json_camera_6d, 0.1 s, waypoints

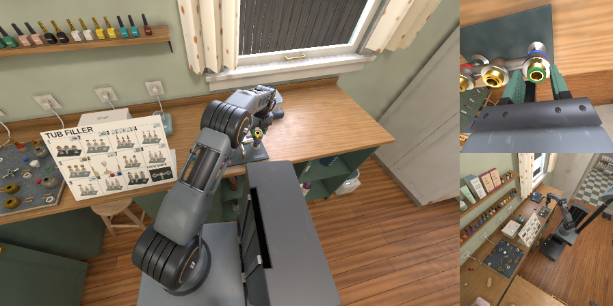R 132 -103 858, -1 62 78, 97 -17 14, 45. Base. Head -95 52. Camera 739, 0 -62 -79
{"arm": {"position": [0.132, -0.103, 0.858], "rotation": [-0.223, -0.764, 0.605, 0.975, -0.171, 0.144], "gripper": 0.045}, "base": [0.000, 0.000, 0.000], "head": [-1.657, 0.906]}

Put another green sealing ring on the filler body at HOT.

{"arm": {"position": [0.093, -0.100, 0.828], "rotation": [-0.232, -0.767, 0.599, 0.973, -0.184, 0.142], "gripper": 0.048}, "base": [-0.001, 0.000, 0.000], "head": [-1.654, 0.907]}
